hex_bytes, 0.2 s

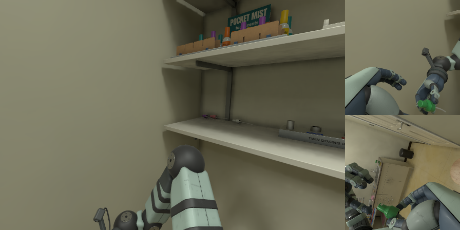R -175 380 175, 17 -31 -93, -69 64 -34, 8, tips 14 24 105, 14 52 106, 5 38 53, -8 36 47. L -207 330 141, 44 74 50, 57 20 -79, 59, tips 13 -3 104, 20 -75 105, 5 -76 105, -8 -34 55. Base. Head -70 10. Camera 891, 0 17 98, 100 0 0

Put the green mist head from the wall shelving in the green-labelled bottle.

800800800800800800FFF8008008008008008008008008008008008008088098AF7B08127F55F88017E48007FF82D800800824800800800800800800800800800
